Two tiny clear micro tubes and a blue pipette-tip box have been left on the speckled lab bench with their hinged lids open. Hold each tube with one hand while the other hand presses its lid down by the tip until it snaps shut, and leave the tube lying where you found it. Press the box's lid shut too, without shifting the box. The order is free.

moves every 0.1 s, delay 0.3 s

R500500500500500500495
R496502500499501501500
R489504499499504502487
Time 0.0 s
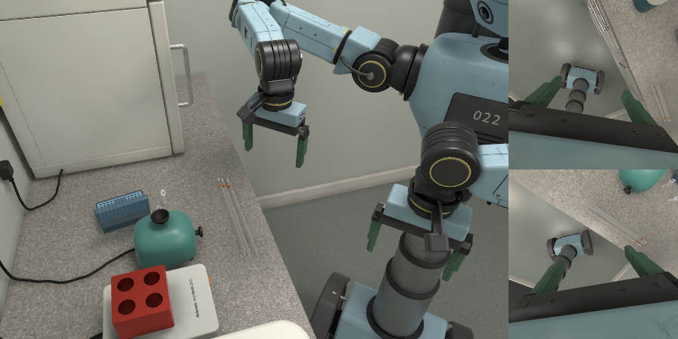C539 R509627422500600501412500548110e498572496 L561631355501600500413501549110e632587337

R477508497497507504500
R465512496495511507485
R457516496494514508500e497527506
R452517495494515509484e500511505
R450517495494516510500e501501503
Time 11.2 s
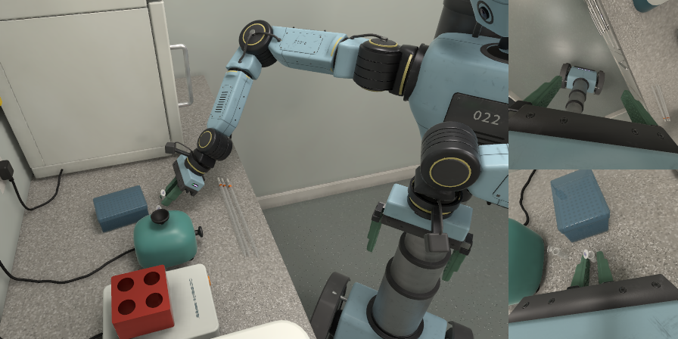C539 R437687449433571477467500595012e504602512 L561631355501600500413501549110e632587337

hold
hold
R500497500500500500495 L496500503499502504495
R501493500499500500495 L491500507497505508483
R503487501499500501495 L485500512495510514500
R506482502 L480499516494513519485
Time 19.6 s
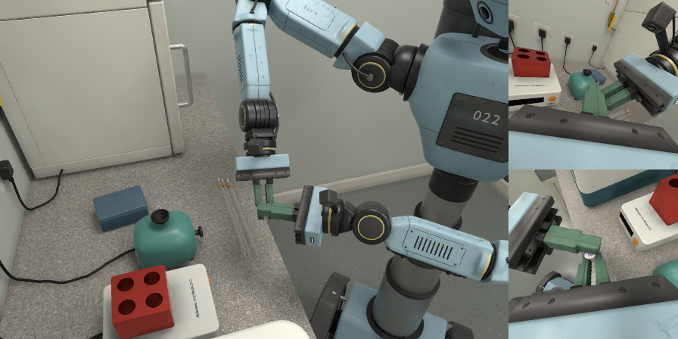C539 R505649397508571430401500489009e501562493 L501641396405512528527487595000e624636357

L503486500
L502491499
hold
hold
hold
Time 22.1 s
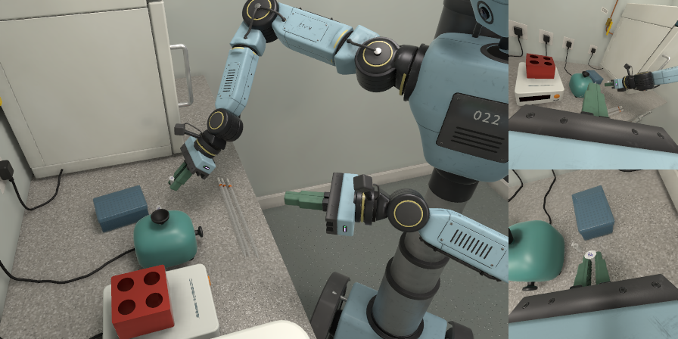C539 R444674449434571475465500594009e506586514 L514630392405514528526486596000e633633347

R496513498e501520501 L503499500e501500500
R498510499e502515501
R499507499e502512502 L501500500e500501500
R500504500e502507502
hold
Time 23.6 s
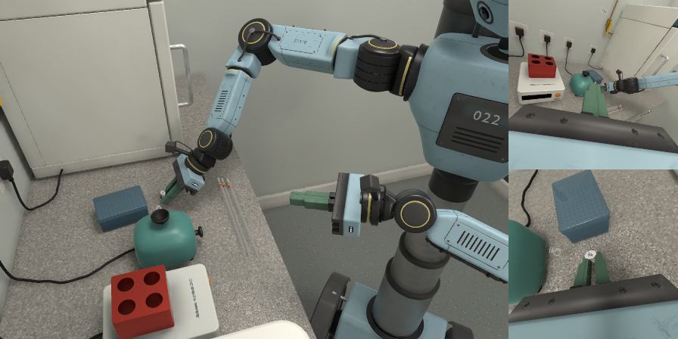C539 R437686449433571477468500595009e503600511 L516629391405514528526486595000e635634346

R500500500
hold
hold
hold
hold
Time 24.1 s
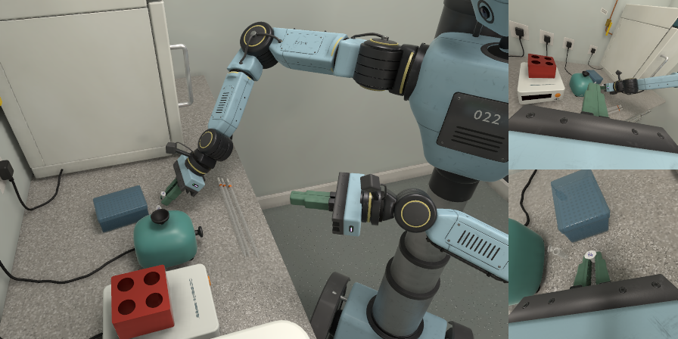C539 R437687449433571477468500595009e504603512 L516629391405514528526486595000e635633346

hold
R500500500500500500519
hold
hold
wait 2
R502499501e499496500
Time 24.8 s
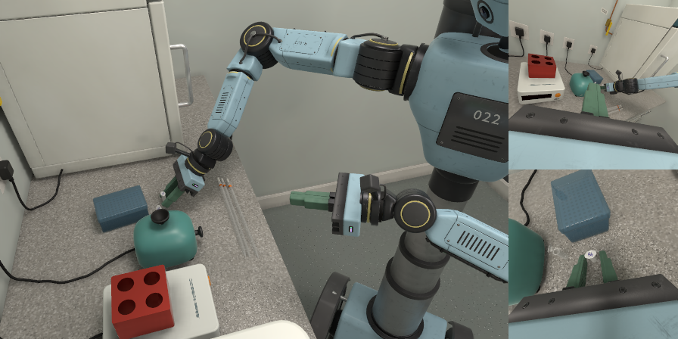C539 R437687449433571477468500595028e504603512 L516629391405514528526486595000e635634346

R505496502
R511490503
R517482505
R520476504500498500500
R520471498500495500500
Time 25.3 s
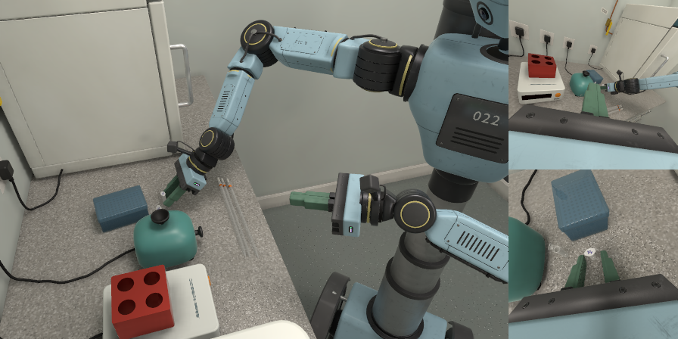C539 R439686449433571477468500595028e505602513 L516629391405514528526486595000e635634346

R516477487501490500500
R510489476501486500500
R501502474500487500500
R492514481500492500500
R490517488
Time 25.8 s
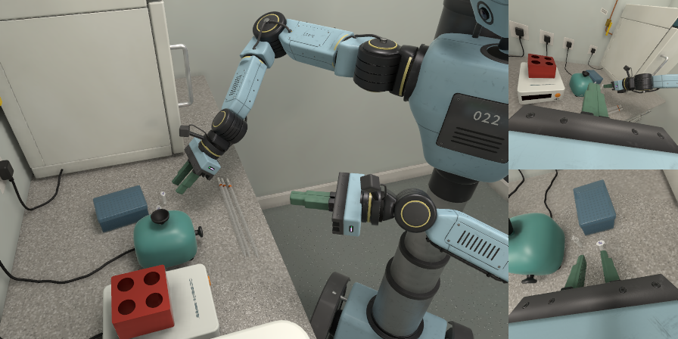C539 R449674447436571470458499591028e513600522 L516629391405514528526486595000e635634346

R492513493
R495507497
hold
hold
R500501500
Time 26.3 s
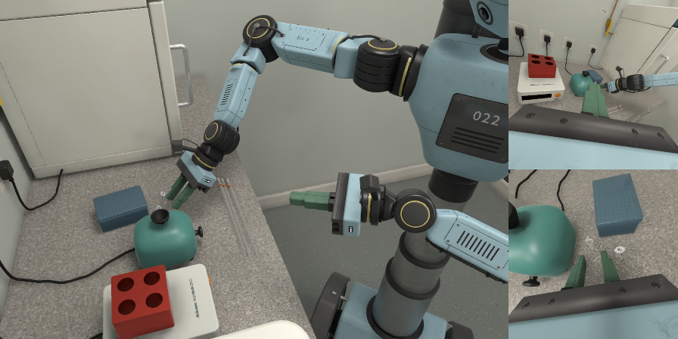C539 R445680439439571464449499586028e506600515 L516629391405514528526486595000e635634346

R497505498
R494509496499500500500
R491511494
R489511493500500500497
R490510493500500500496
R490508494
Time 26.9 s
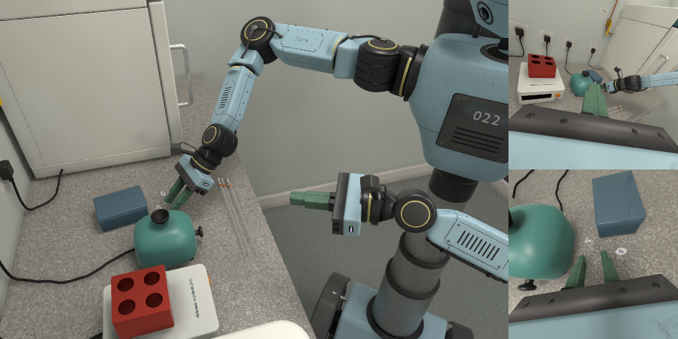C539 R444682438439571464449500586028e504600513 L516629391405514528526486595000e635634346

R492506495
R494504496
R497502498
hold
hold
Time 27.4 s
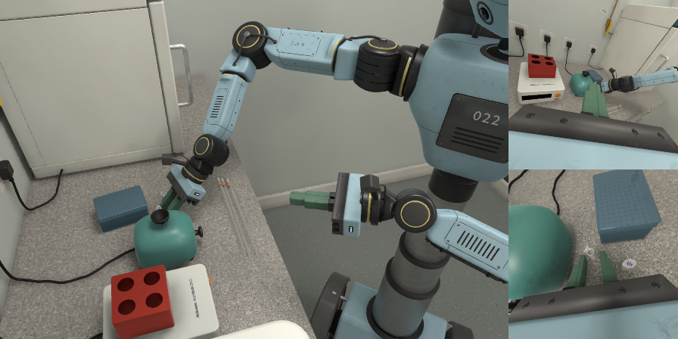C539 R438687435439571464449500586024e499600505 L516629391405514528526486595000e635634346

R500500500500500500497
R500500500500500500496
R500500500500500500497
hold
R500500500500500500497
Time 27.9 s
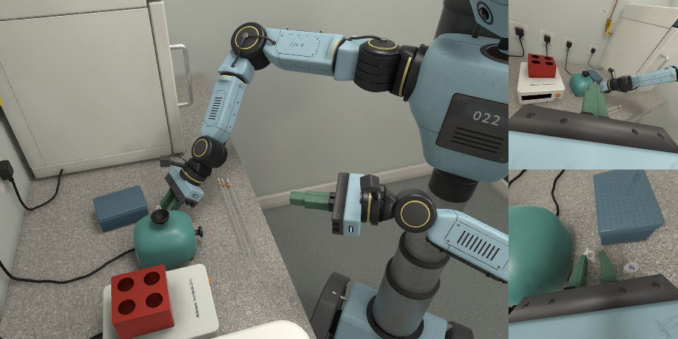C539 R438687434439571464449500586021e498600504 L516629391405514528526486595000e635634346

hold
R500500500500500500497
hold
R500500500500500500497
hold
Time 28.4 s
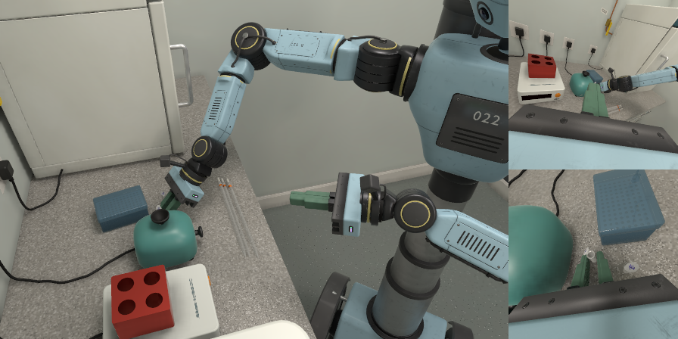C539 R438687434439571464449500586015e498600504 L516629391405514528526486595000e635634346

hold
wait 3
R500497500500500500495 L501499500499500500500
R500493500500499500495 L502498500498500500500
R503485502500499500495 L503496501497500500500
R507478504 L505495501496500500500
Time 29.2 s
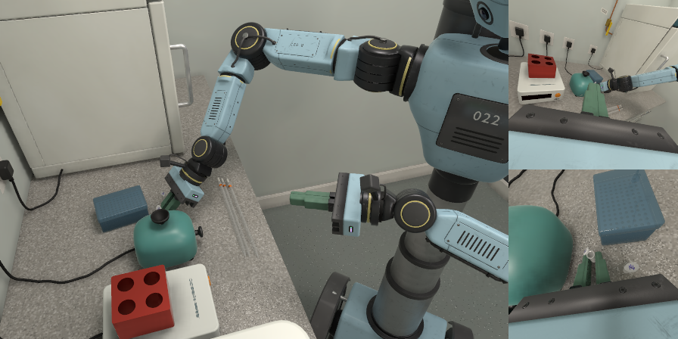C539 R438687434439571464449500586009e498600504 L516629391405514528526486595000e635634346

R513471506500499500500 L505494501495500499500
R519467504500497500500e520498528 L504495501494500499500
R524465496500493499500e518499523 L503495503494500500500
R526465486500489500500 L501496503495500500500
R527466479500485500500 L498499502496500499500
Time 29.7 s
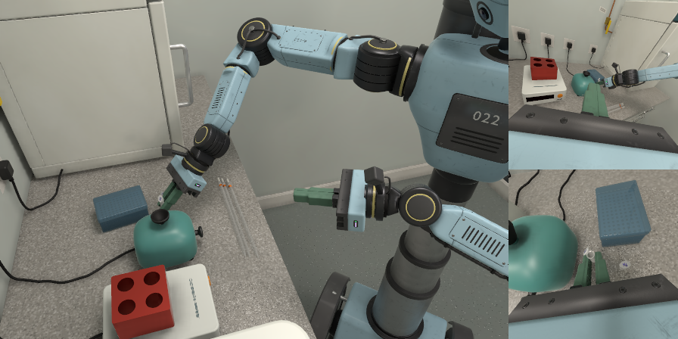C539 R441678436440571463448500585008e504599512 L518627392405516527526492596000e636631344

R529467475500483500500 L496502502497500499500
R531468472500481500500 L493503502498500500500
R534471471500481500500 L491505503
R537475471500480500500e499498498 L491505503
R539479471500478499500e498500498 L491506502
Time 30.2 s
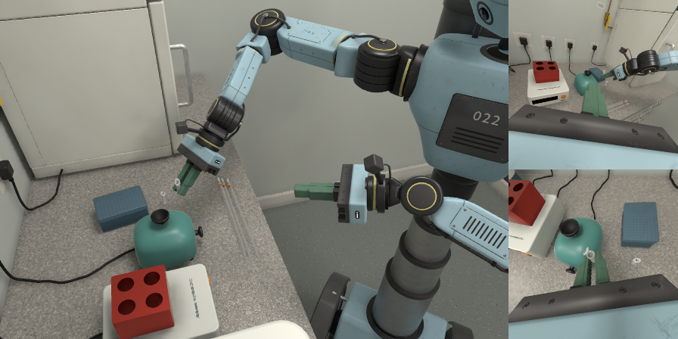C539 R455659428449571451430500572008e510596520 L518626393405519526526500596000e634629344

R541483471499477499500 L491506502
R543488472499477500500 L491506503
R540495477500479500500 L493505502
R536499480500481500500 L495503502
R530502484500485500500e491493489 L496503501e498501501
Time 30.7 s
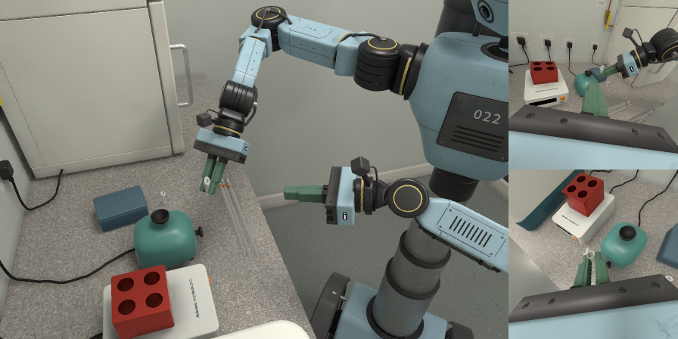C539 R476646412472571435408500539008e509594519 L513629394405519526526501596000e630629347

R519502490500491500500e493482490 L497502500e498502501
R510503495500495500500e495476490
R508502496500496500500e496475491 L500500500
R507502498500496500500e497475489
R507502498500496500500e498474489 L499501500
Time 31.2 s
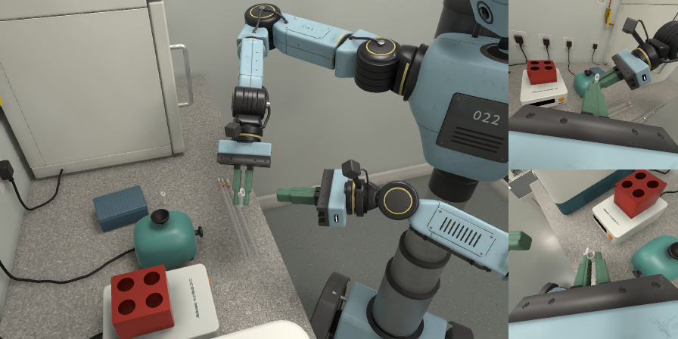C539 R493645403493571430401500510008e505590514 L510631395405519526526501596000e628630349

R507502496500496500500e497474486
R507502496500496500500e497475484 L499500500
R507502496500496500500e498475484 L499500500
R508503497500496500500e498475481
R508503497500497500500e499475480 L500501501
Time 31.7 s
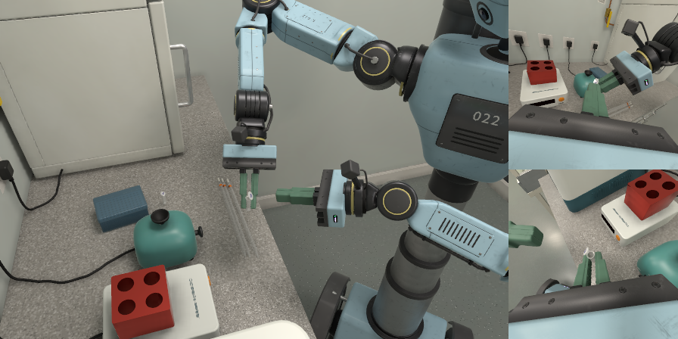C539 R497646401498571429400500503008e503576508 L509631395405519526526501596000e628630349

R507502497500497500500e500475478
R509503496500495500500e501472471 L499501500
R513504494500493500500e501469462 L498500500
R514504493500493500500e500478467
R509503496e500491484
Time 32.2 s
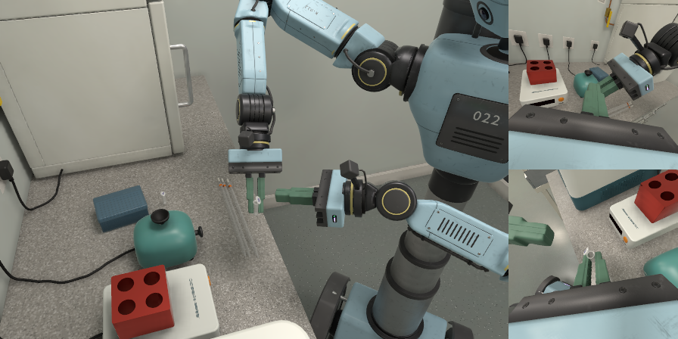C539 R501647399503571429400500496008e503563497 L509631395405519526526501596000e628630349

Re500498496 L500501501
Re500499500
Re500499500
Re500500500
Re500500501
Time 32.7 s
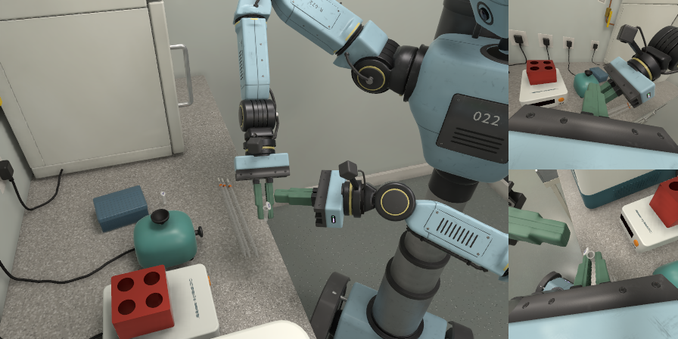C539 R505649397509571430401500488008e503554485 L509632395405519526526501596000e627630349

Re500500501
Re500500500
hold
L498501500
L497503501
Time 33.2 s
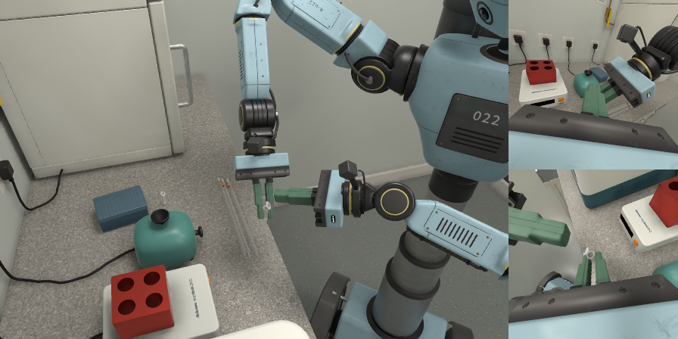C539 R505649397509571430401500488008e503554485 L509632395405519526526501596000e627630349

L496504502
L496504501
L495503501
L495503501
L496504501
L496504501
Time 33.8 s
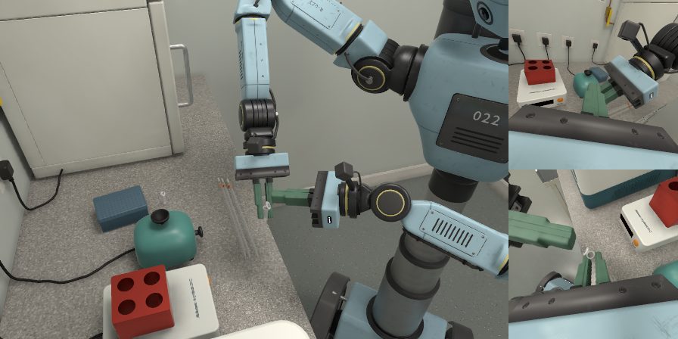C539 R505649397509571430401500488008e503554485 L507633396405519526526501596000e626630351

L496503501
L496503501
L496504501
L496504501
L497504500
